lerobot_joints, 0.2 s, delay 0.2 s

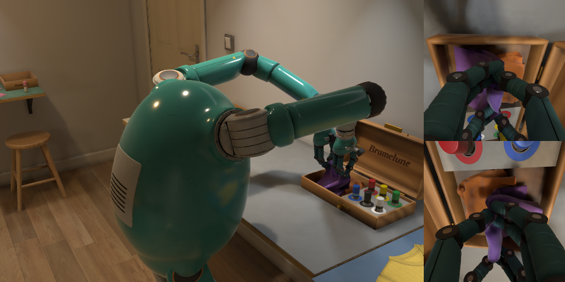R joints 109 39 -104 82 97 -57 -116, 558 -62 85, 16 5 -99, -99 -1 -16, 0, tips 0 -9 145, 12 4 146, -12 3 147. L joints 110 33 -105 78 -81 57 67, 558 26 84, 16 -5 -99, 99 1 16, 0, tips 0 5 145, 12 3 144, -12 -5 147. Torso joints 462. Base. Camera -540 -1087 796, 45 81 -37, 87 -50 -2
{"right_j1.pos": 108.7, "right_j2.pos": 39.0, "right_j3.pos": -104.3, "right_j4.pos": 82.5, "right_j5.pos": 97.3, "right_j6.pos": -56.8, "right_j7.pos": -116.0, "right_grip.pos": 0, "right_thumb_x.pos": 0.0, "right_thumb_y.pos": -9.3, "right_thumb_z.pos": 145.0, "right_index_x.pos": 11.5, "right_index_y.pos": 3.5, "right_index_z.pos": 145.6, "right_middle_x.pos": -11.5, "right_middle_y.pos": 3.0, "right_middle_z.pos": 147.1, "left_j1.pos": 110.1, "left_j2.pos": 32.9, "left_j3.pos": -105.2, "left_j4.pos": 78.3, "left_j5.pos": -80.9, "left_j6.pos": 57.1, "left_j7.pos": 66.7, "left_grip.pos": 0, "left_thumb_x.pos": 0.0, "left_thumb_y.pos": 4.7, "left_thumb_z.pos": 144.7, "left_index_x.pos": 11.5, "left_index_y.pos": 3.5, "left_index_z.pos": 143.8, "left_middle_x.pos": -11.5, "left_middle_y.pos": -4.6, "left_middle_z.pos": 146.5, "t1.pos": 461.6, "forward.pos": 0.0, "left.pos": 0.0, "turn_left.pos": 0.0}

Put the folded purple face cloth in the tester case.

{"right_j1.pos": 105.7, "right_j2.pos": 34.4, "right_j3.pos": -107.0, "right_j4.pos": 74.8, "right_j5.pos": 92.4, "right_j6.pos": -50.7, "right_j7.pos": -116.3, "right_grip.pos": 0, "right_thumb_x.pos": 0.0, "right_thumb_y.pos": 14.3, "right_thumb_z.pos": 131.5, "right_index_x.pos": 11.5, "right_index_y.pos": -13.3, "right_index_z.pos": 136.1, "right_middle_x.pos": -11.5, "right_middle_y.pos": -18.3, "right_middle_z.pos": 135.3, "left_j1.pos": 106.5, "left_j2.pos": 28.7, "left_j3.pos": -107.3, "left_j4.pos": 70.5, "left_j5.pos": -86.6, "left_j6.pos": 51.8, "left_j7.pos": 67.0, "left_grip.pos": 0, "left_thumb_x.pos": 0.0, "left_thumb_y.pos": -18.8, "left_thumb_z.pos": 129.3, "left_index_x.pos": 11.5, "left_index_y.pos": 17.1, "left_index_z.pos": 135.4, "left_middle_x.pos": -11.5, "left_middle_y.pos": 15.9, "left_middle_z.pos": 135.0, "t1.pos": 462.3, "forward.pos": -0.1, "left.pos": 0.2, "turn_left.pos": 0.0}
